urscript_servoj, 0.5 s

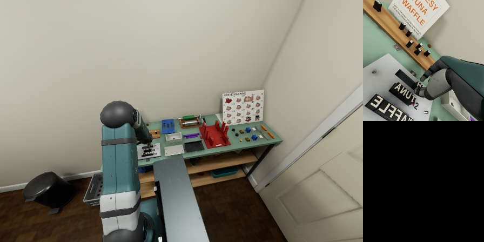R joints 98 39 116 -13 -4, 1 -536 43, -4 0 -100, -7 -100 0, 10, tips 15 29 124, 15 65 125, 7 44 74. Torso joints 637. Base. Head -105 41. Camera -82 91 797, -20 -73 -66, -97 26 0
servoj([1.7039, 0.6884, 2.0242, -0.2192, -0.0743])
rq_move(228)
set_thumb([0.015, 0.029, 0.124])
set_index([0.015, 0.065, 0.125])
set_middle([0.007, 0.044, 0.074])
set_torso([0.637])
set_base([0.000, 0.000, 0.0000])
set_head([-1.8345, 0.7206])

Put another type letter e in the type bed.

servoj([1.6190, 0.7581, 1.7762, -0.0441, 0.0342])
rq_move(225)
set_thumb([0.015, 0.028, 0.124])
set_index([0.015, 0.066, 0.125])
set_middle([0.007, 0.044, 0.073])
